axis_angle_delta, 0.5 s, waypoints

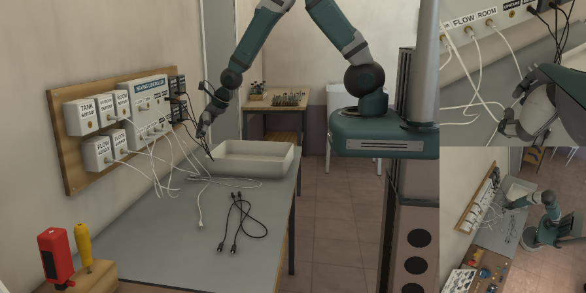R 589 25 248, 22 56 -80, 53 -76 -38, 12, tips 17 28 107, 17 67 108, 6 43 74. Base. Camera 173 1136 566, 28 -92 -28, -96 -28 -5

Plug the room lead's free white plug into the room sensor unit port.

position: -5.6 5.8 -3.6; rotation: -0.41 -0.03 0.91 35.4; gripper: 1.2; thumb: -0.1 0.1 0.0; index: 0.0 0.0 0.0; middle: 0.0 0.0 -0.1
base: 0.0 0.0 0.0
